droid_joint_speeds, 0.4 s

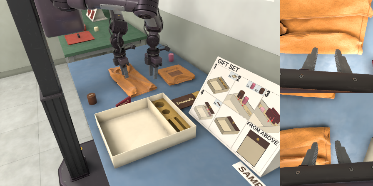R joints 80 28 -116 87 -61 -4 -37, 443 -139 91, -8 0 -100, 11 -99 -1, 38. L joints 75 0 -118 97 -65 -25 9, 309 -40 91, 10 0 -100, 4 -100 0, 38. Torso joints 903. Base. Camera -7 -1185 706, 27 80 -54, 92 -38 -9

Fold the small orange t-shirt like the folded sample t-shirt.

[-0.03, -0.08, 0.02, -0.01, -0.02, -0.03, 0.08, 0.66, -0.09, -0.41, 0.06, -0.39, -0.08, 0.07, 0.15, 0.65, 0.001, 0.000, 0.000, 0.000]
